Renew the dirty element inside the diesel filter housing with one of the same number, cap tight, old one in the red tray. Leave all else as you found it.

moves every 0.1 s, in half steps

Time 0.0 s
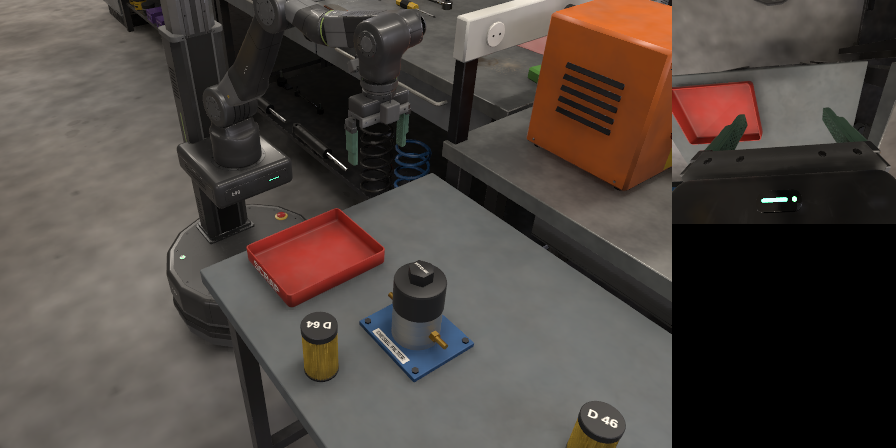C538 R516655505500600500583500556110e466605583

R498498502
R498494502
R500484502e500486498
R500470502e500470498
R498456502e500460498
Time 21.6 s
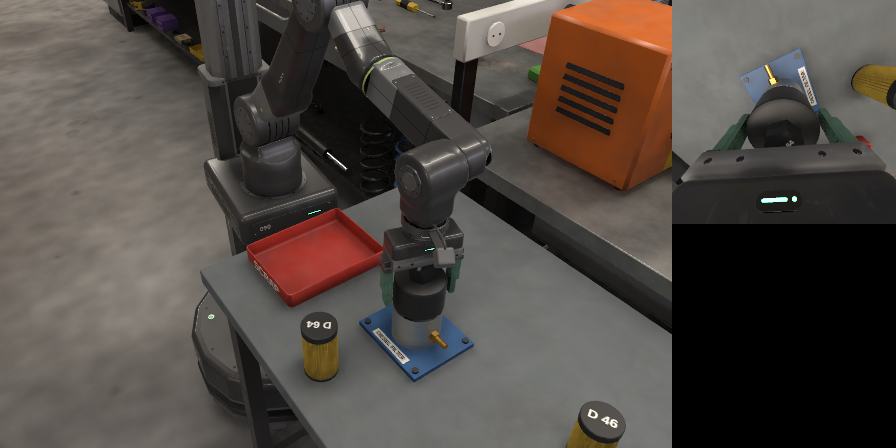C538 R528669420500600500403500477096e494574498

R500506502500568500500
R498502502500596500500
R498498502500606500500
R500498502500608500500
R500498502500610500500
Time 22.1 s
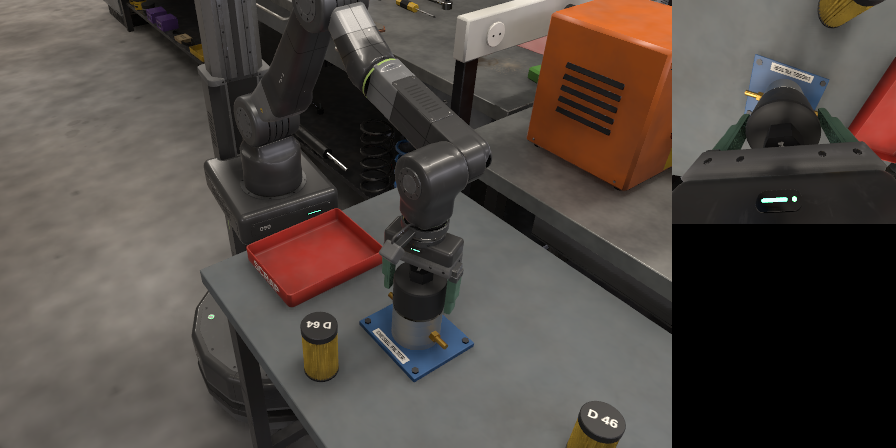C538 R528670420500600500423500564096e494574498

R500498502500610500500
R498498502500610500500
R498500502500610500500
R498500502500608500500
R500498502500608500500
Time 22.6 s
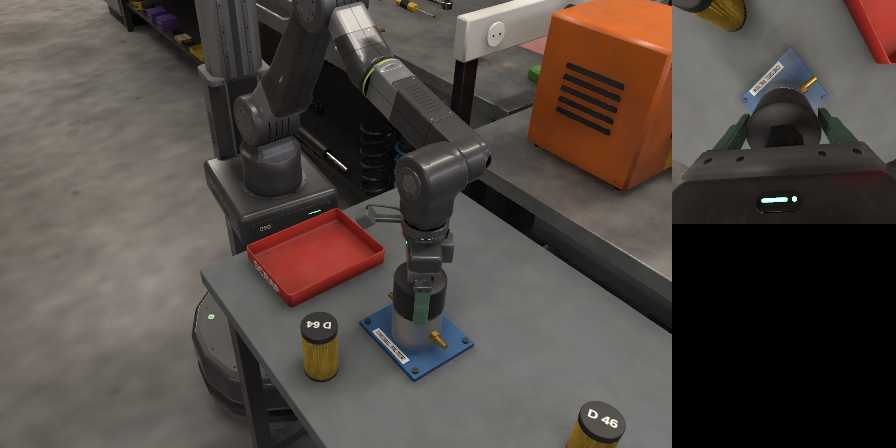C538 R528670420500600500516500599096e494574498

R500498502500610500500
R500498502500610500500
R498498502500610500500
R498498502500610500500
R500498502500608500500
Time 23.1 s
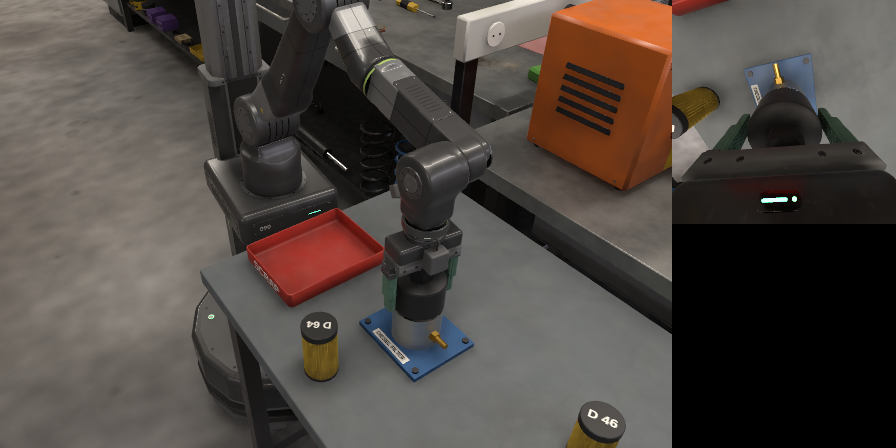C538 R528670420499600500594501535096e494574498

R500498502500608498500
R500498502500610498500
R498498502500610500500
R500500502500610500500
R500500500500610500500
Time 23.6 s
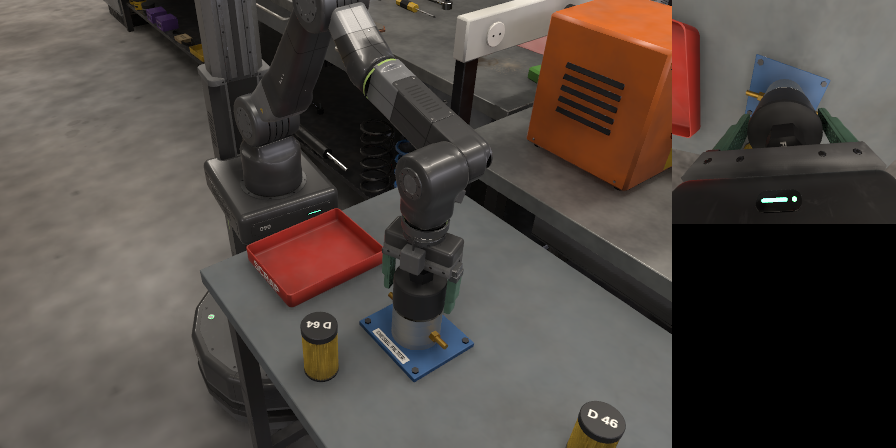C538 R528670420500600500577500437096e494574498

R500498502500608500500
R498498502500608500500
R500498502500610500500
R500498500500610500500
R500498502500610500500
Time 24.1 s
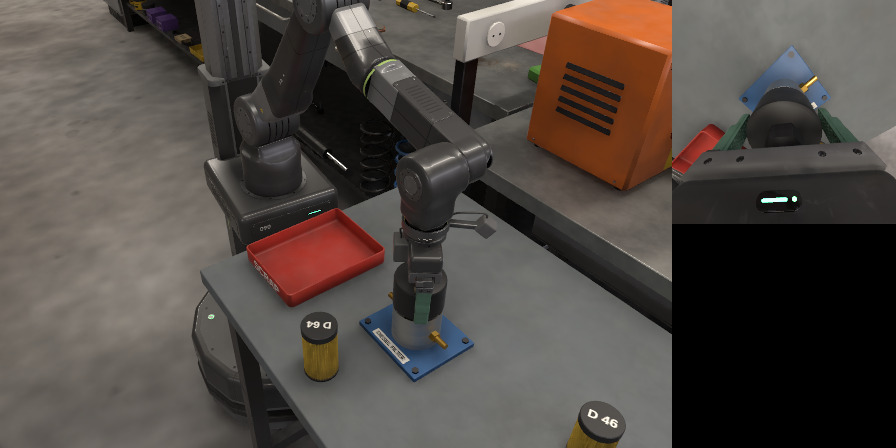C538 R528670420500600501484501401096e494575498

R498498502498604500500
R498498502498578500500
R500498502500550500500
R500498502500524500500
R500500502500508500500
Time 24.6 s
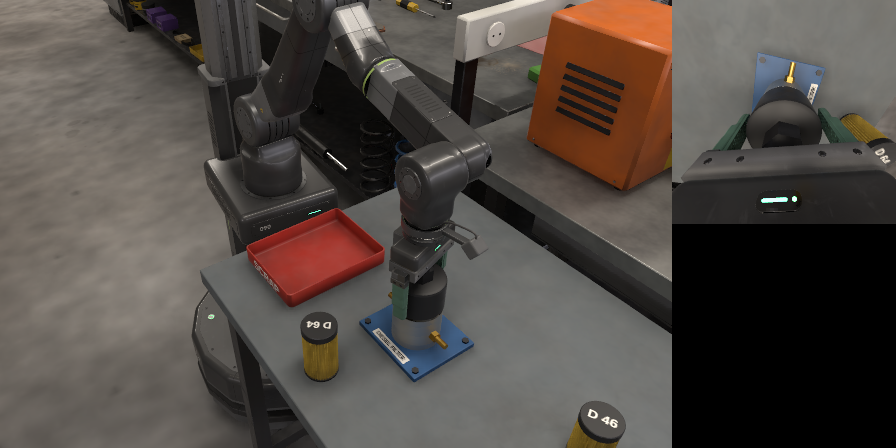C538 R528670420500600500436500423096e494574498

hold
R498498502500498500460
R498498502500498500460
R498498502500500500460
R500498500500500500460
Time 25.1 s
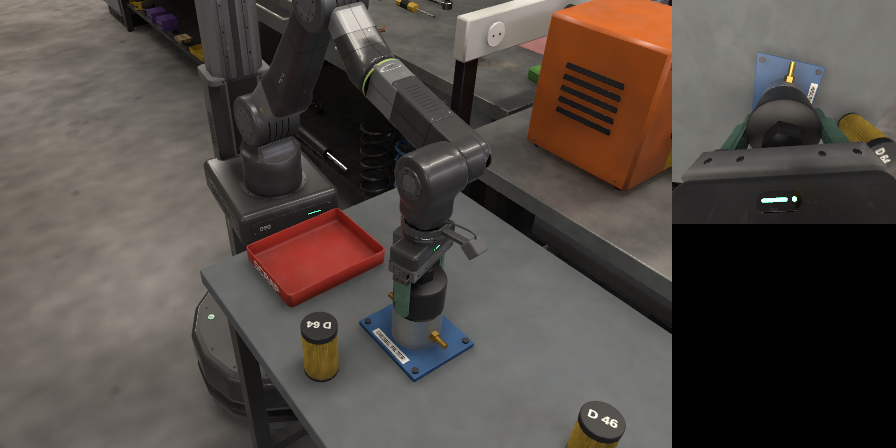C538 R528670420500600500436500423082e494574498

R500498500500498500490
R500498500500484500490
R500496502500464500490
R500496502500432500500
R500496502500404500500
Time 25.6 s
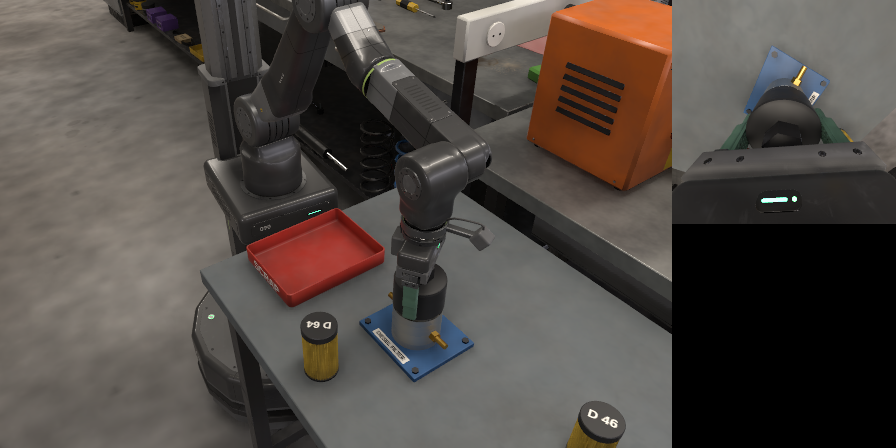C538 R528670420500600500470500405082e494574498

R500496502500392500500
R500496502500390500500
R500496502500390500500
R500496502500392500500
R499496504500392500500
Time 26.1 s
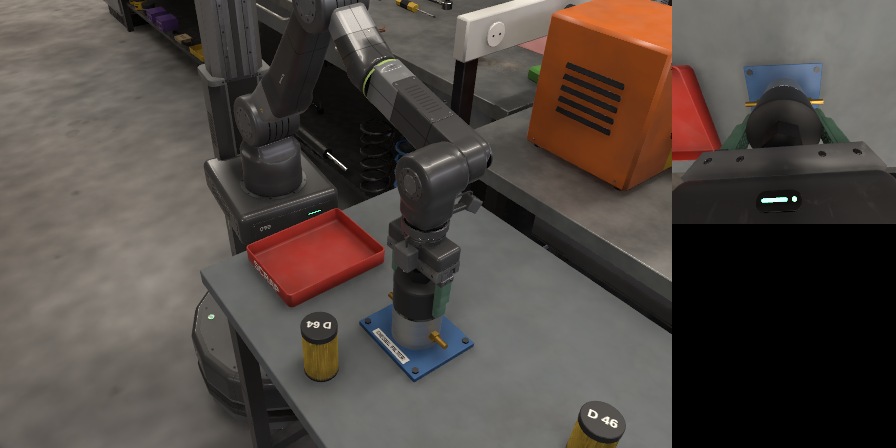C538 R528670419500600500567500426082e494574498

R499498504500390500500
R499498504500390500500
R499498504500390500500
R499498506500390500500
R499498506500390500500
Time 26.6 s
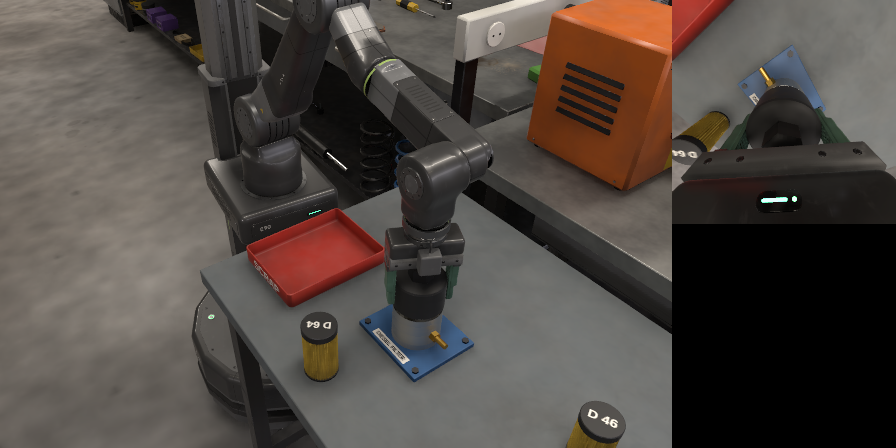C538 R528670419500600500598500521082e494574498

R497498505500390500500
R497498505500390500500
R497498505500392500500
R497498505500392500500
R495498505500390500500
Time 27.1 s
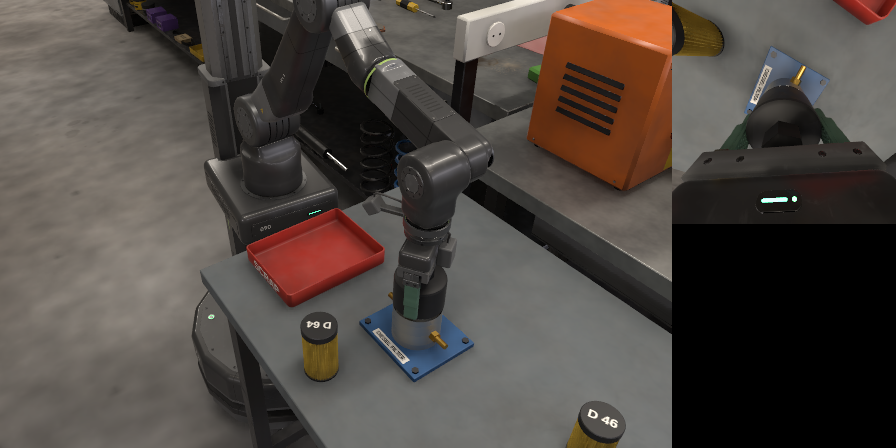C538 R528670420500600500531500595082e494574498

R495500503500390500500
R495500503500390500500
R495500503500392500500
R495500503500392500500
R496500501500390500500
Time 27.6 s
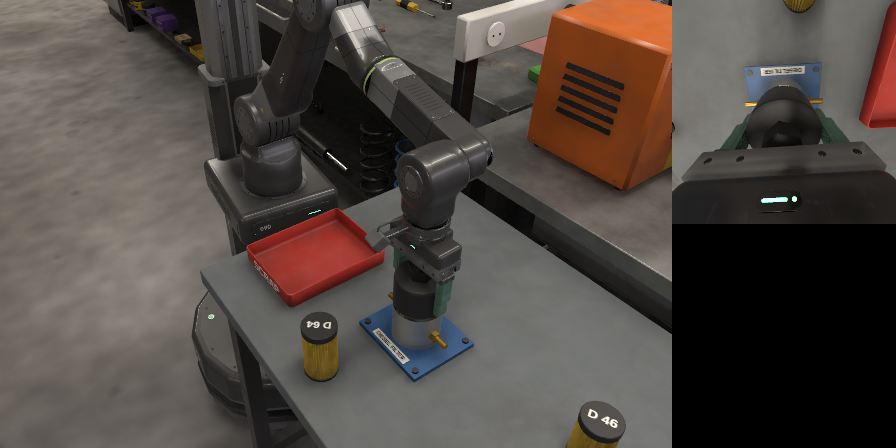C538 R528670420500600500434500575082e494574498

R496500501500390500500
R496500501500390500500
R496500501500390500500
R496500501500396500500
R498494500500422500500
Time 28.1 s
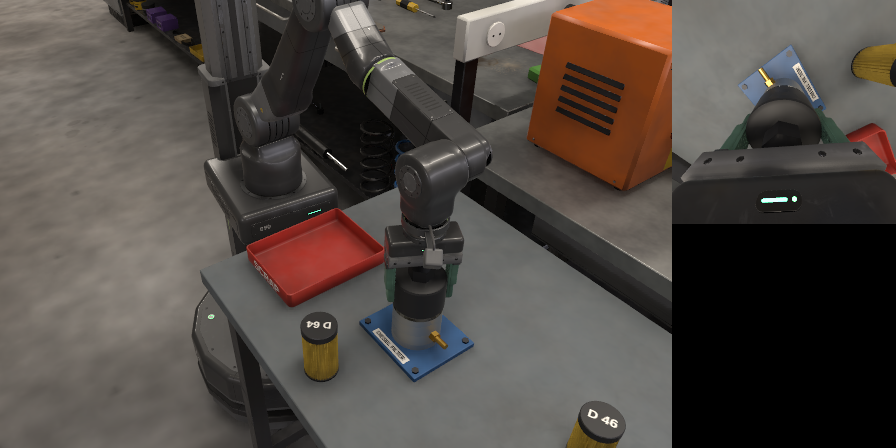C538 R528669420500600500401500484082e494574498

R498490500500450500500
R498488500500476500500
R498488500500492500500
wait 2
R498488500500502500513
hold
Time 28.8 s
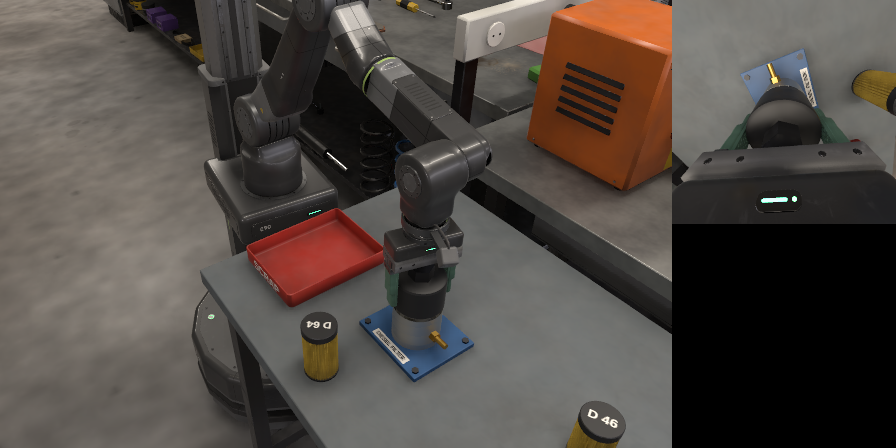C538 R528669420500600500405500468082e494574499

hold
hold
hold
R500502502
R500502502500502500500
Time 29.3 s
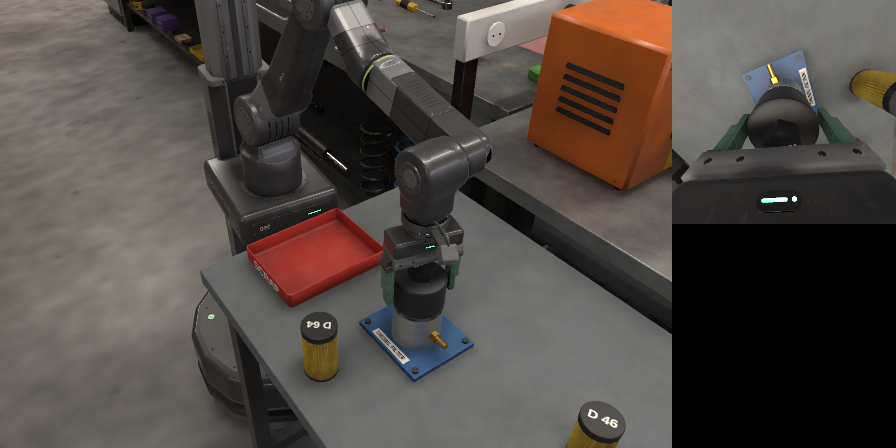C538 R528668420500600500405500469095e494574499

R500504502500516500500
R500508502500536500500
R500506502500566500500
R498500502500592500500
R498498502500604500500
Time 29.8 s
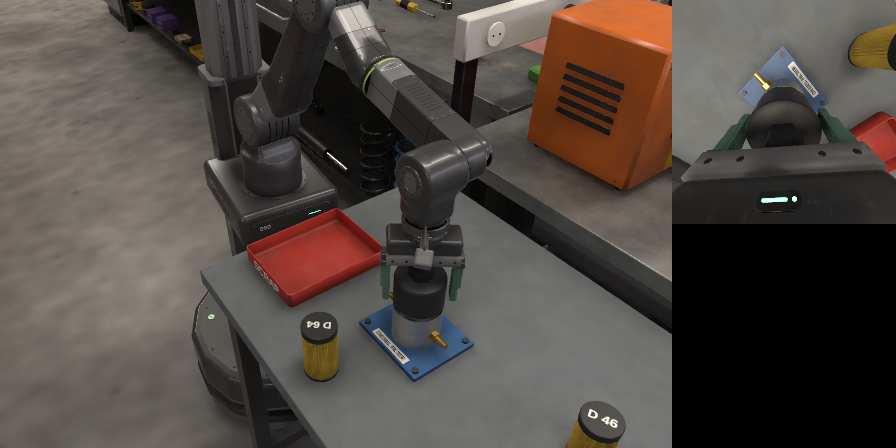C538 R528669420500600500401500516095e494574498

R498498502500606500500
R500498502500606500500
R500498502500608500500
R500498502500608500500
R498498502500602500500
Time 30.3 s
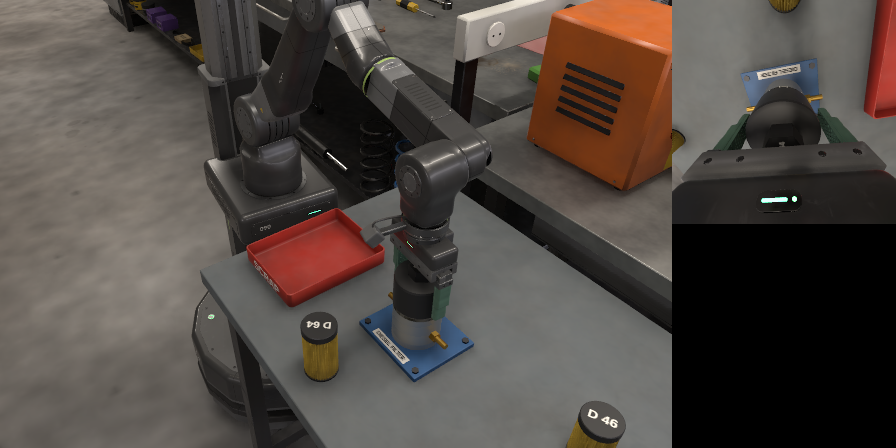C538 R528669420500600500462500593095e494574498

R498500502500576500500
R500500502500548500500
R500498502500524500500
R500498502500508500500
hold
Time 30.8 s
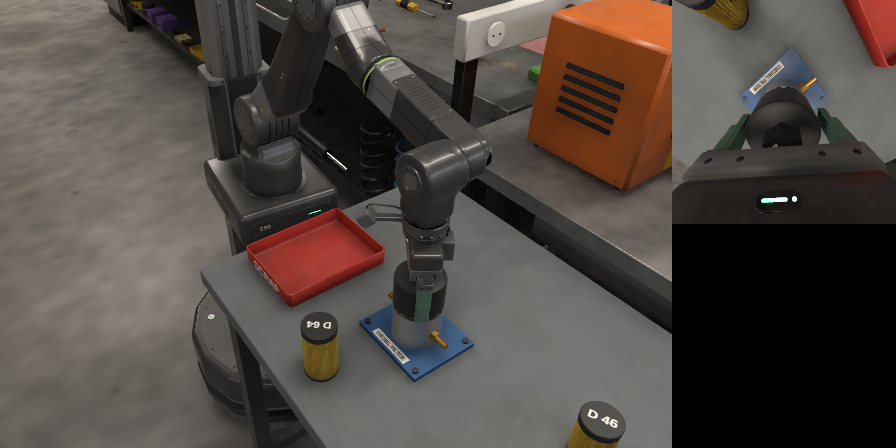C538 R528669420500600500503500600095e494574498

R498498502500500500460
R498498502500500500460
R500498502500498500460
hold
R500498502500500500500
R497498503500500500490
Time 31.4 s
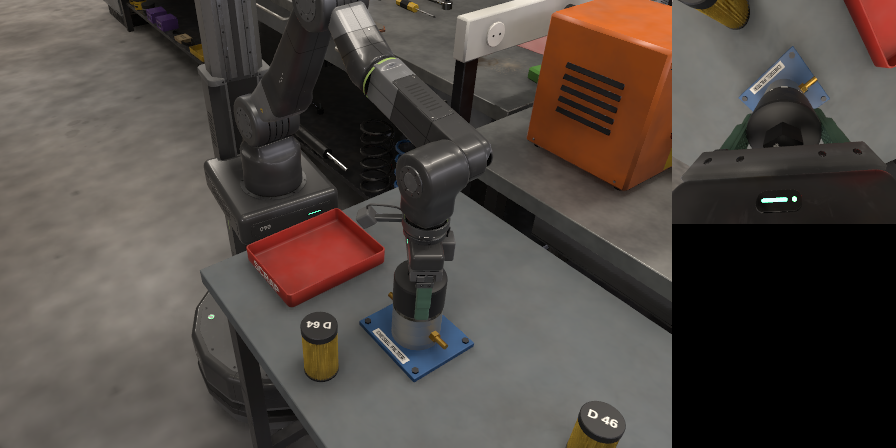C538 R528669420500600500503500600083e494574498

R498498502500498500490
R498494502500484500490
R498488502500464500500
R499488504500434500500
R499488504500408500500
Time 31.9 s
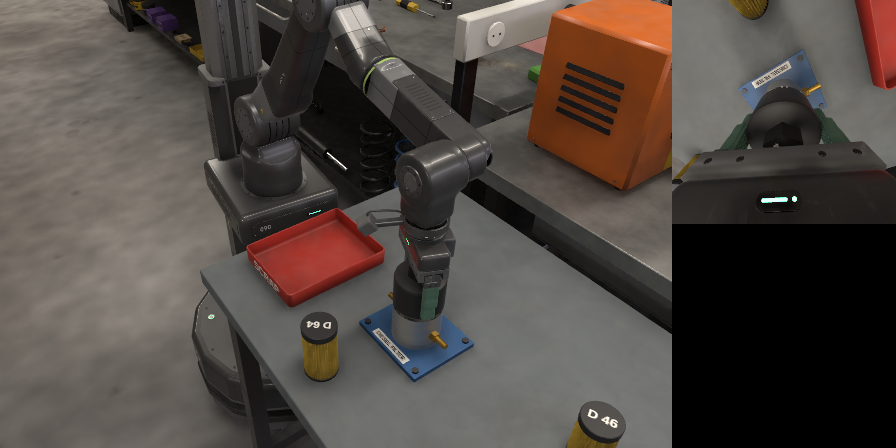C538 R528669420500600500475500597083e494574499

R499488504500396500500
R497488503500392500500
R497488503500392500500
R497488503500394500500
R497488503500394500500
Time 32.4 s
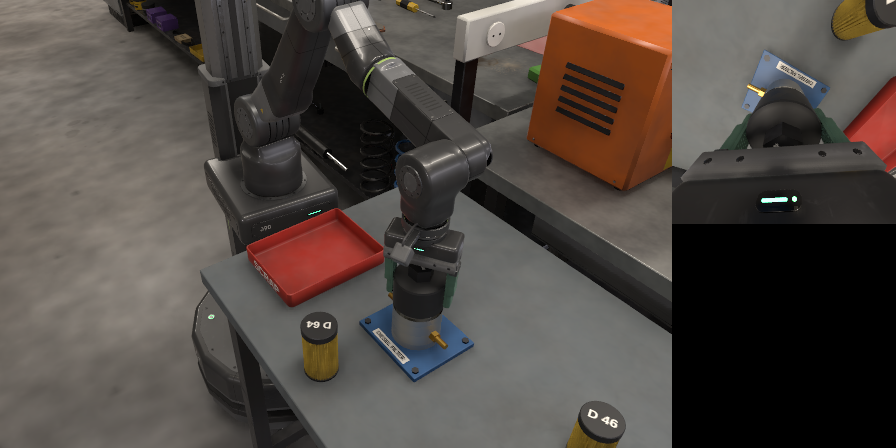C538 R528669420500600500405500531083e494574499

R497488503500398500500
R497488503500420500500
R497488503500450500500
R500496502500476500500
hold
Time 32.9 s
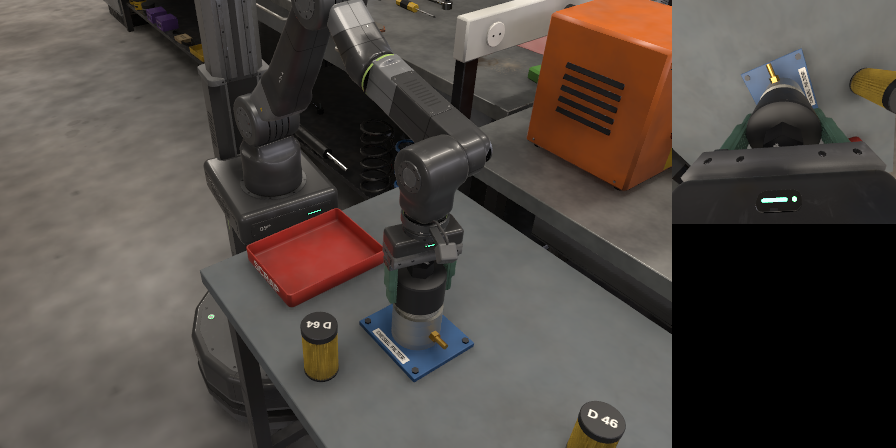C538 R528668420500600500405500469083e494574499

hold
hold
R498486502
R498470502
R500448502
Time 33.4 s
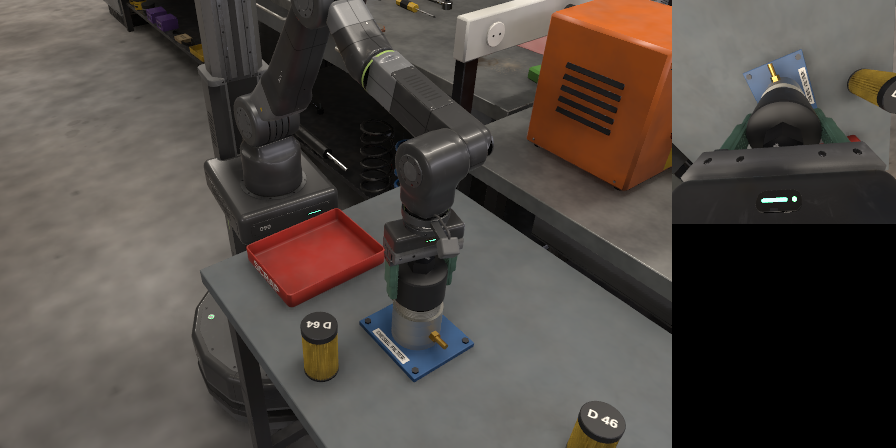C538 R528664420500600500405500469083e493573500

R501434504
R511434517500496500500
R524446530500492500500
R543462553500488500500
R558482572502484500500
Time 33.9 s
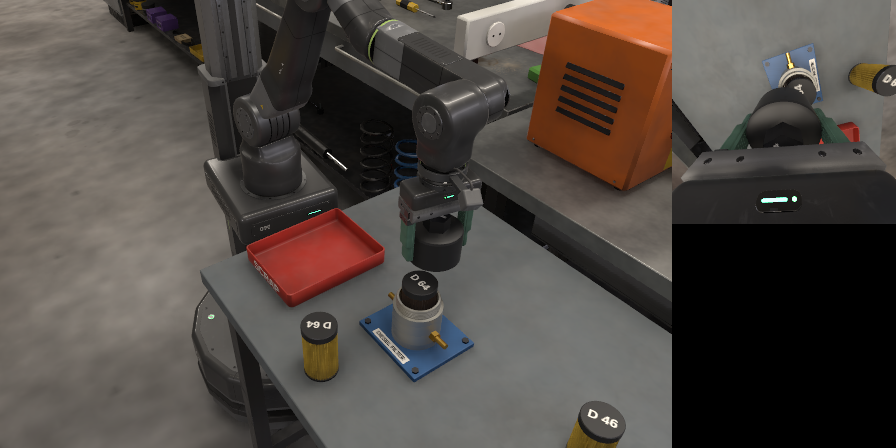C538 R535650428500600500407500462083e493568507

R564506580500484500500
R563532578500484500500
R556554570500484500500
R548572560500486498500
R539586548500490498500
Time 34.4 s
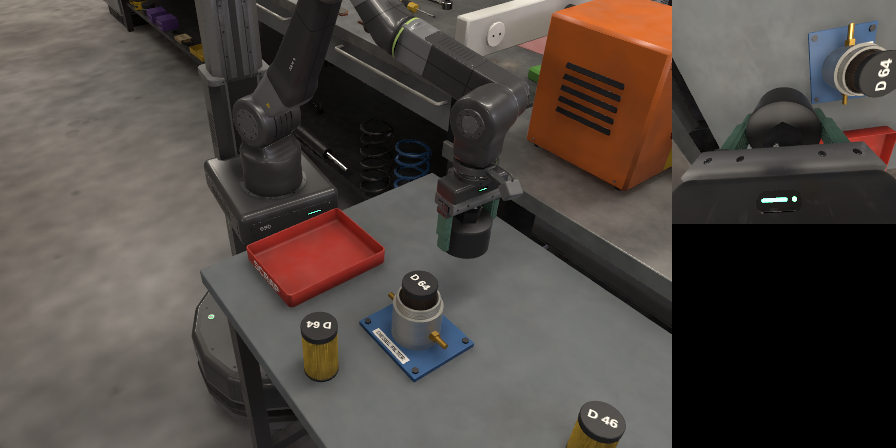C538 R551664447500600500414500449083e499567515

R527594537500494500500
R516596522500496500500
R508590512
R503572507500498498500
R499550504
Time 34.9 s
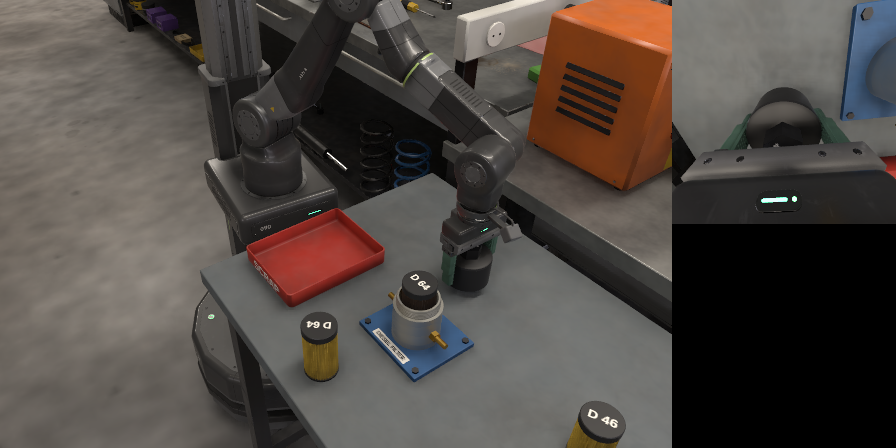C538 R555688451500600500415500447083e508574511

R498528502
R498516502
hold
R498500500
R498500500
hold
R498502502500500500527
hold
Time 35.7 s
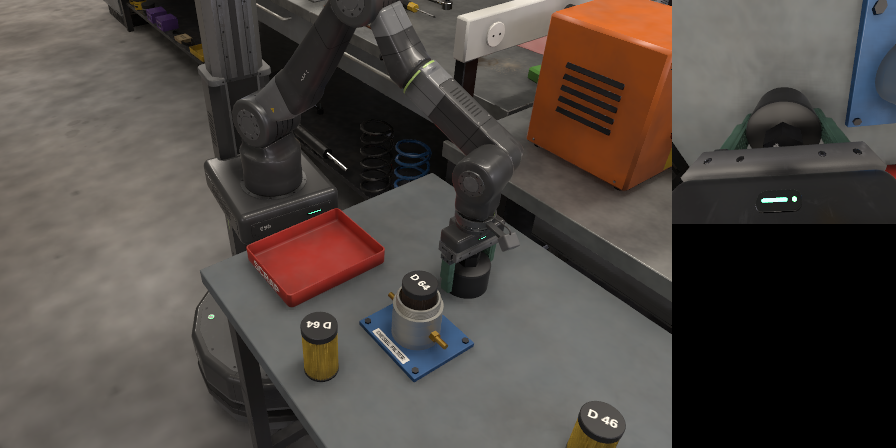C538 R555691451500600500415500447083e510576510

hold
hold
hold
hold
R498494500
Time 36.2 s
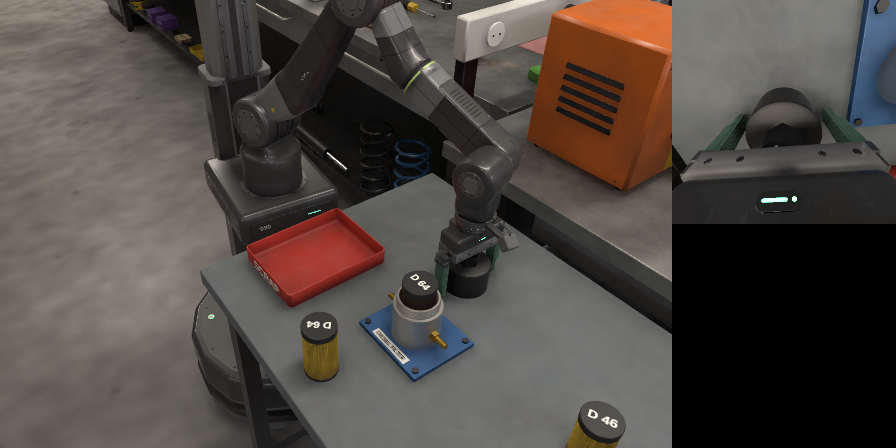C538 R555692451500600500415500447110e510576510

R498484500
R498472502
R498448502
R498424502
R498406500
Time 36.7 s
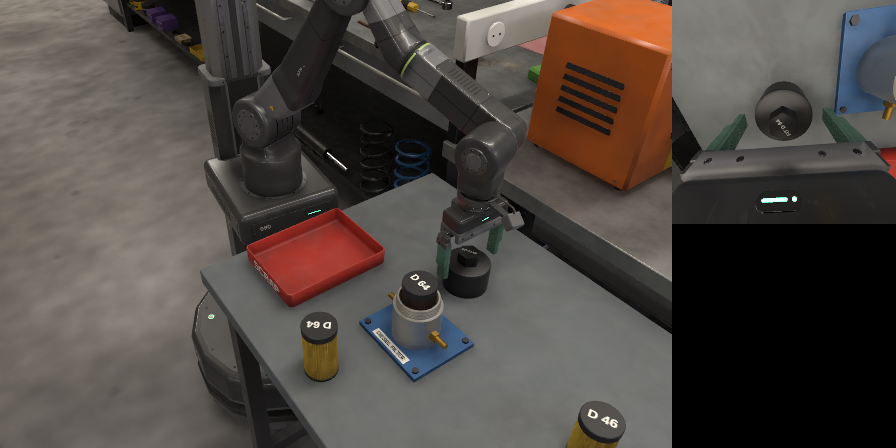C538 R555678451500600500415500447110e506572513

R493400494500502500496
R480406479500506500500
R464420461500510500490
R450438442500514500500
R440452429500518500494
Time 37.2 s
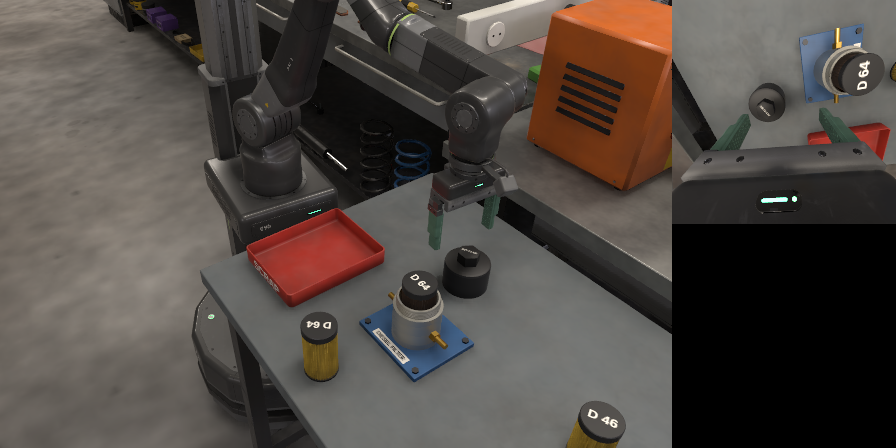C538 R546657441500600500411500454094e497567514

R433468423500520500500
R429480423500520500495
R434494428500518500500
R444504438500516502500
R465510457500512502500
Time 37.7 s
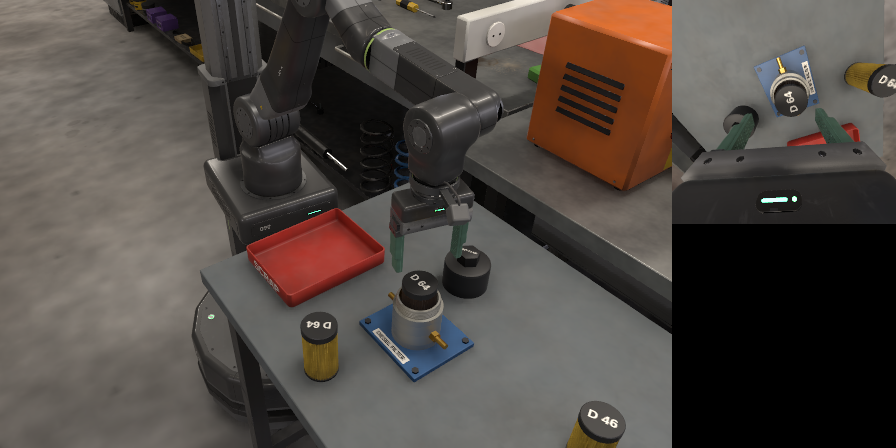C538 R529654422500600500405500470089e492570504

R481514477500506500500
R491508494
hold
R500498502
hold
R500502502
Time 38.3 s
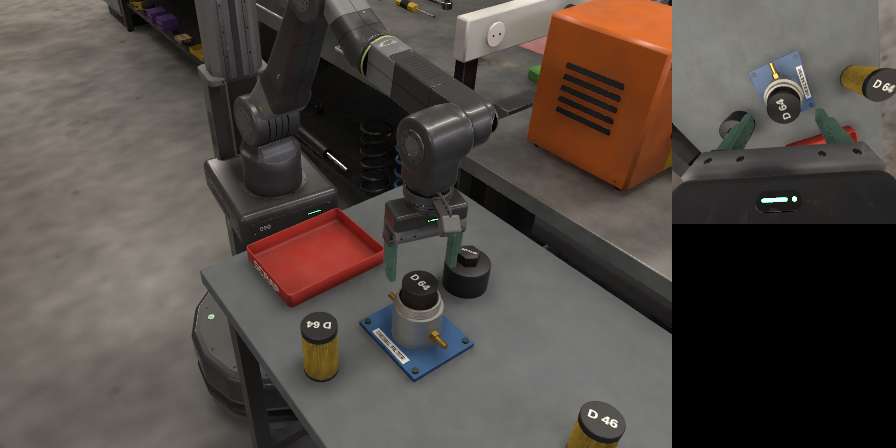C538 R528656420500600500404500472089e492571501

R500510502
R500522502
R500540500
R498552500
R498546502
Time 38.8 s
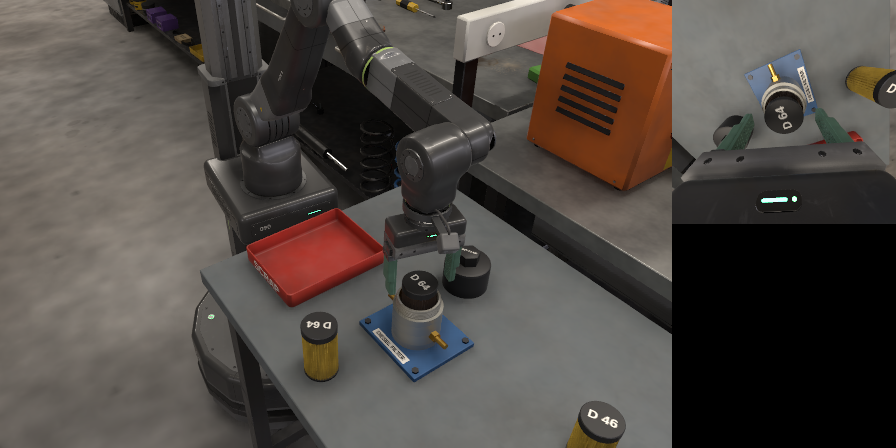C538 R528664420500600500404500472089e493573499

R500528502
R499512504
hold
hold
R498498500500500500460
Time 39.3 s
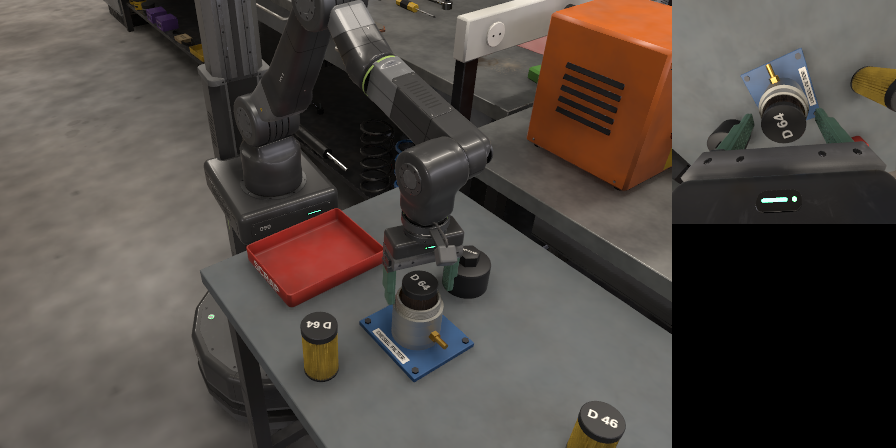C538 R528668420500600500404500472089e494574499

R500498500500500500460
R500500502500502500460
R500498502500500500460
R498498502498500500460
R498498502498500500490
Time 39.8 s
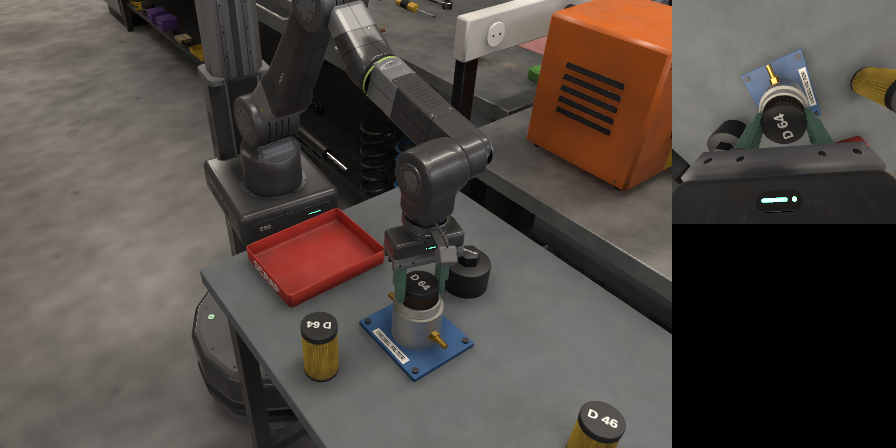C538 R528668420500600500404500472056e494574499

R500498502500500500490
R500498502500500500490
hold
hold
hold
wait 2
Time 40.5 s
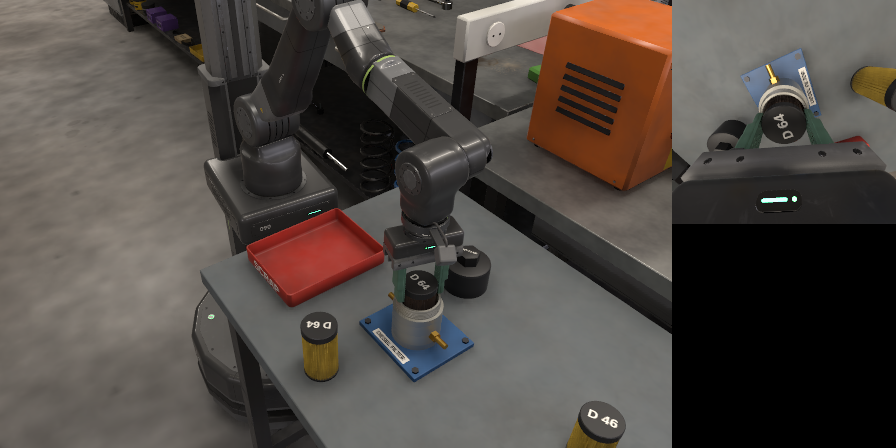C538 R528668420500600500404500472056e494574499

R500486500
R500472500
R498450502
R498432502
R498422502
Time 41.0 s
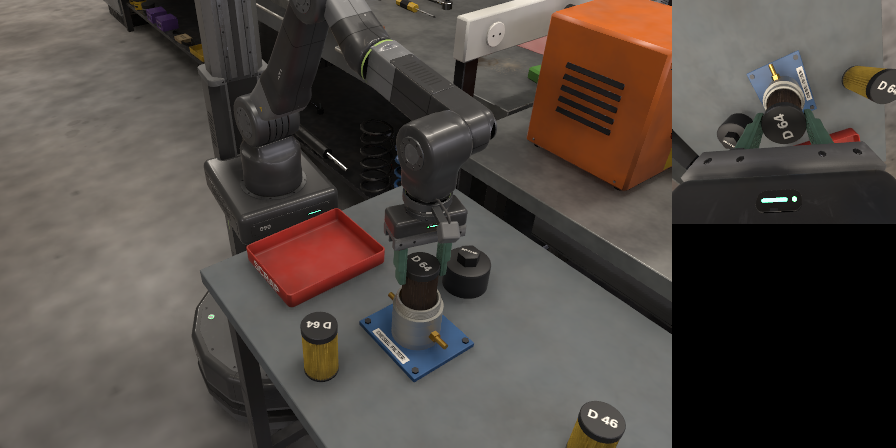C538 R528656420500600500404500472056e492572501

R497426503
R494442507
R489458514
R470472532500502500500
R451478553500504500500
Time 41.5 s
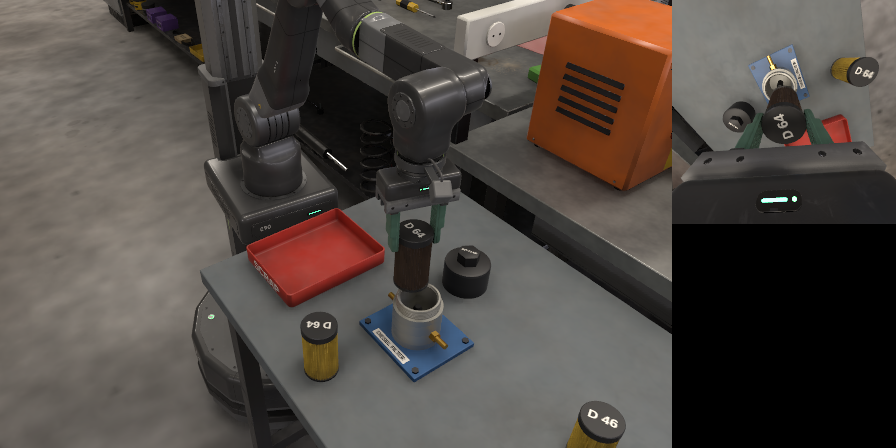C538 R523644425500600500404500473056e488567507

R437484570500504500500
R430492576502504500500
R427500580502504500500
R427506580500504500500
R429510580500506500500
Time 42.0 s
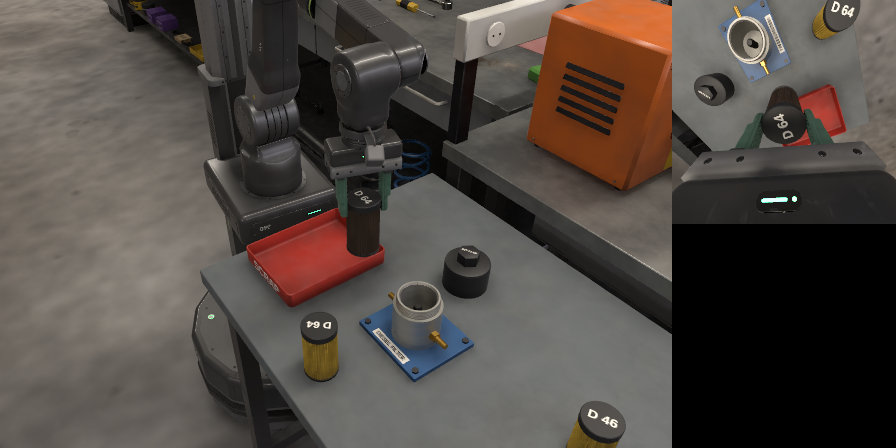C538 R504644446501600500403501477056e474555526

R429516578
R430526576502504502500
R432536573500504502500
R442550565500504500500
R453562553500504500500
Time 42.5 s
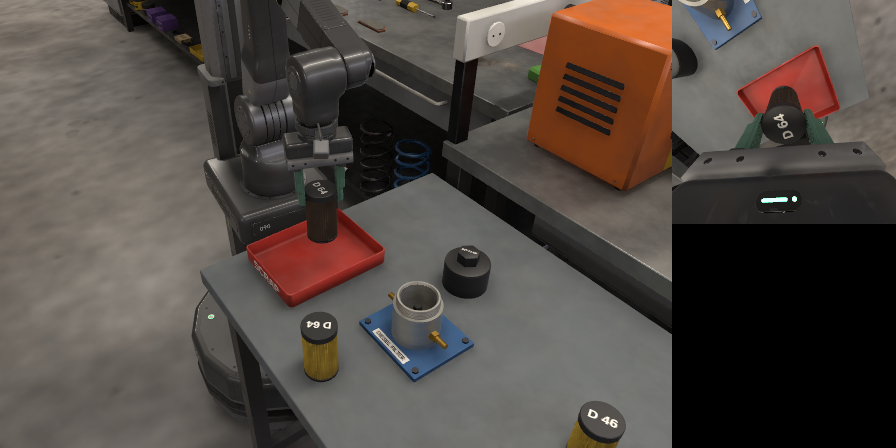C538 R487655465501600500402501481056e463551541

R470572532
R486574515
R495562505
R498546502
R500530500500500500500
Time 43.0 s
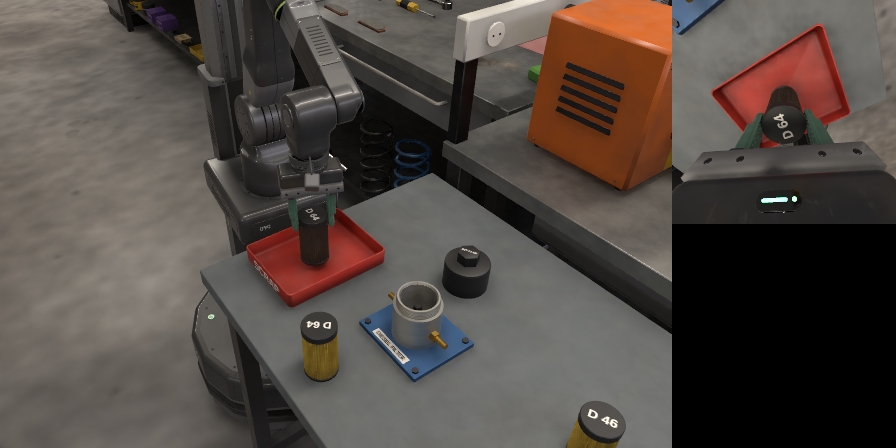C538 R484671468500600500402500482056e465552536

R502516500
R500506502
hold
hold
R500500500
R500500500500500500532
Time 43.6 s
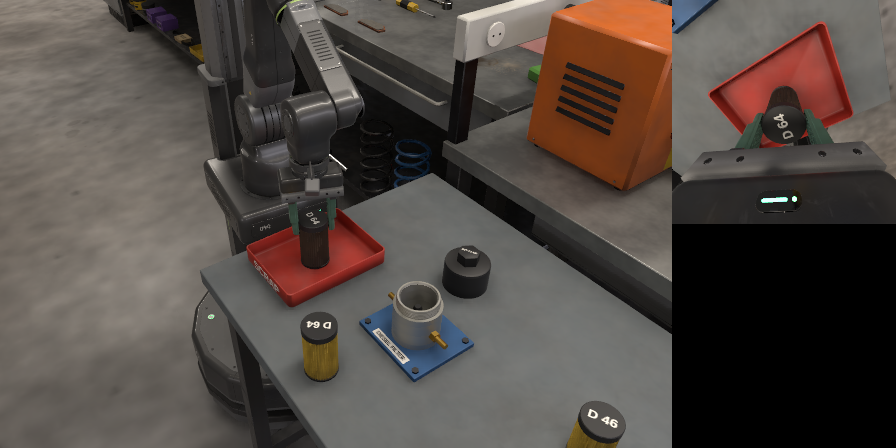C538 R484673468500600500402500482056e466552534

hold
hold
hold
hold
hold
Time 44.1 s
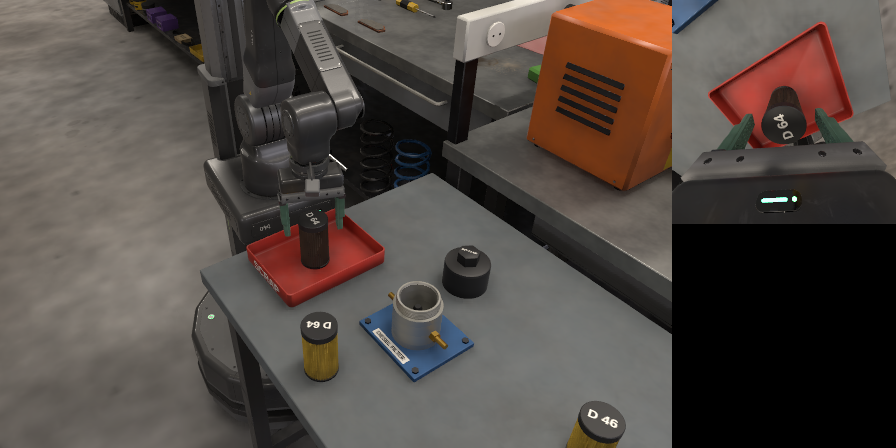C538 R484673468500600500402500482088e466552534

R500498502
R500488502
R500474500
R500462500
R500454498
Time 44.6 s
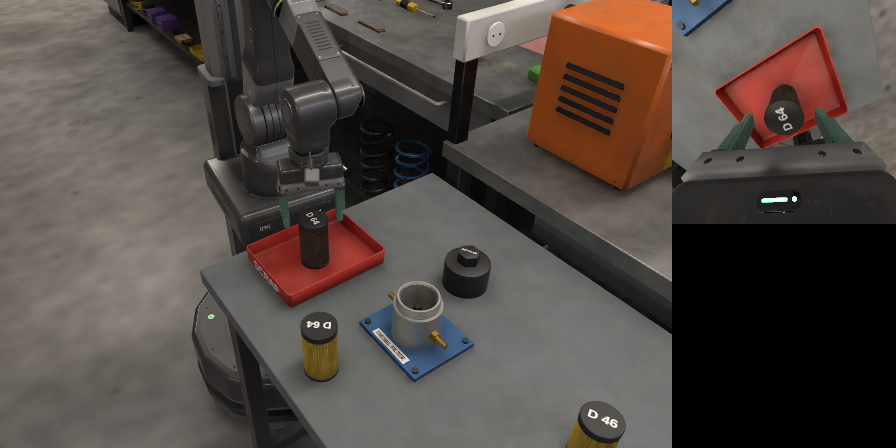C538 R484667468500600500402500482088e465551538

R500460480500502500500
R503470458500504500500
R506478430500506500500
R506482407500508500500
R507488395500508500500
